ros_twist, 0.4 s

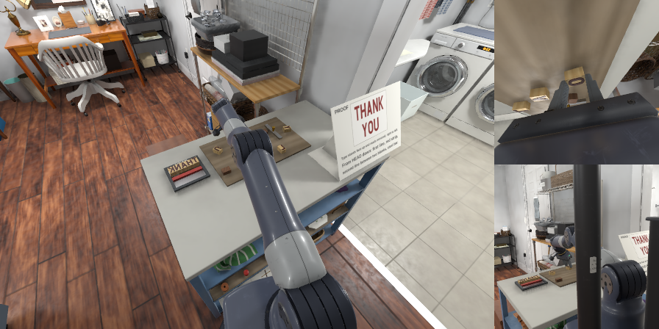R 801 -7 40, 28 -40 -87, 83 56 1, 35. Base. Head -12 47. Camera 20 137 688, 67 -14 -73, -21 -98 0

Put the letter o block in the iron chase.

twist: {linear: {x: -0.042, y: 0.057, z: 0.133}, angular: {x: 0.00, y: 0.00, z: -0.04}}
gripper: {position: 0.000}
cmd_vel: {linear: {x: 0.000, y: 0.000}, angular: {z: 0.000}}
head: {pan: 0.00, tilt: 0.00}
